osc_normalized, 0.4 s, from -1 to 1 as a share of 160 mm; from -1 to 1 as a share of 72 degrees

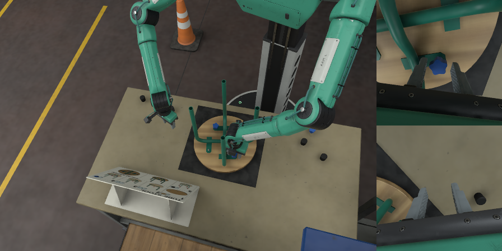R 515 -285 115, -1 1 -100, -14 -99 -1, 43. L 472 54 54, 1 0 -100, -16 99 -1, 42. Base. Camera 1002 336 1431, -35 -35 -87, -55 83 -12

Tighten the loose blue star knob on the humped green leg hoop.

[0.000, 0.000, 0.000, 0.000, 0.000, 0.000, 0.23, 0.002, -0.006, -0.010, -0.006, 0.003, 0.248, 0.23, 0.000, 0.000, 0.000]
